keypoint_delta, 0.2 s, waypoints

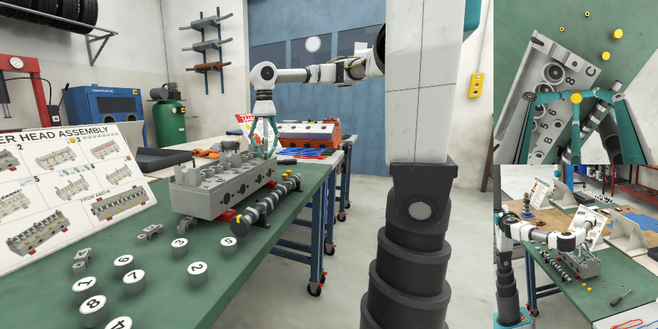R 62 179 890, -1 100 0, 87 1 -49, 17, tips 0 -13 198, 12 8 198, -14 9 199. Base. Camera 1083, -1 23 97, 100 4 0

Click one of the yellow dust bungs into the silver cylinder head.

R500501499493501504507500497t500524490i468480484m532481484 B500500500
